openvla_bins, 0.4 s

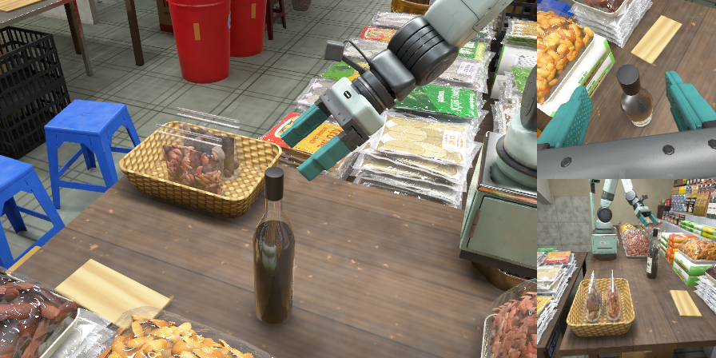R 47 -39 724, -75 62 22, -24 -57 78, 81. Camera 757, 0 -81 -59

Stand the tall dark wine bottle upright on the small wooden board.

116 142 135 128 128 128 176
